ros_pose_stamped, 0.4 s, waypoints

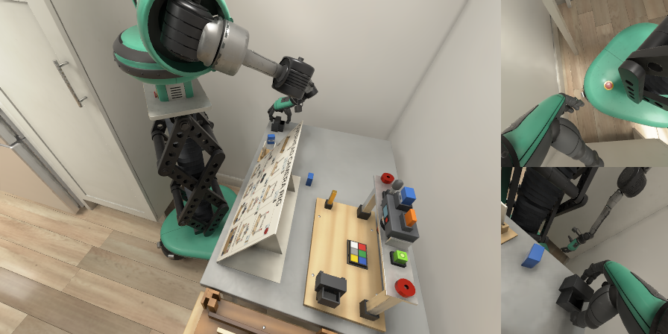R 428 32 855, 13 16 -98, -75 66 0, 60, tips 15 8 125, 24 83 126, 7 83 125, -10 40 66, -22 39 59. L 70 271 516, -64 5 -76, -74 23 64, 96, tips 15 12 123, 21 -106 124, 4 -106 125, -13 -107 122, -28 -104 102. Base. Camera -77 -771 1484, 28 64 -72, 92 -38 3
right_pose: {position: {x: 0.4276, y: 0.0325, z: 0.8551}, orientation: {x: -0.412, y: 0.905, z: 0.044, w: 0.094}}
right_gripper: {position: 0.0599}
right_thumb: {thumb_x: 0.0147, thumb_y: 0.0083, thumb_z: 0.1246}
right_index: {index_x: 0.0239, index_y: 0.0833, index_z: 0.1255}
right_middle: {middle_x: 0.0067, middle_y: 0.0832, middle_z: 0.1252}
right_ring: {ring_x: -0.0097, ring_y: 0.0404, ring_z: 0.0660}
right_little: {little_x: -0.0215, little_y: 0.0393, little_z: 0.0594}
left_pose: {position: {x: 0.0699, y: 0.2706, z: 0.5160}, orientation: {x: 0.576, y: -0.741, z: -0.233, w: 0.253}}
left_gripper: {position: 0.0960}
left_thumb: {thumb_x: 0.0151, thumb_y: 0.0121, thumb_z: 0.1231}
left_index: {index_x: 0.0211, index_y: -0.1057, index_z: 0.1242}
left_middle: {middle_x: 0.0040, middle_y: -0.1062, middle_z: 0.1253}
left_ring: {ring_x: -0.0125, ring_y: -0.1069, ring_z: 0.1216}
left_little: {little_x: -0.0282, little_y: -0.1044, little_z: 0.1022}
base: {forward: 0.0000, left: 0.0000, turn_left: 0.000}

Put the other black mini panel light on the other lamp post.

right_pose: {position: {x: 0.4276, y: 0.0324, z: 0.8349}, orientation: {x: -0.411, y: 0.905, z: 0.043, w: 0.095}}
right_gripper: {position: 0.0330}
right_thumb: {thumb_x: 0.0151, thumb_y: 0.0176, thumb_z: 0.1242}
right_index: {index_x: 0.0239, index_y: 0.0747, index_z: 0.1256}
right_middle: {middle_x: 0.0058, middle_y: 0.0745, middle_z: 0.1249}
right_ring: {ring_x: -0.0097, ring_y: 0.0405, ring_z: 0.0657}
right_little: {little_x: -0.0213, little_y: 0.0393, little_z: 0.0594}
left_pose: {position: {x: 0.0700, y: 0.2706, z: 0.5160}, orientation: {x: 0.577, y: -0.741, z: -0.233, w: 0.253}}
left_thumb: {thumb_x: 0.0150, thumb_y: 0.0120, thumb_z: 0.1231}
left_index: {index_x: 0.0211, index_y: -0.1056, index_z: 0.1242}
left_middle: {middle_x: 0.0039, middle_y: -0.1062, middle_z: 0.1253}
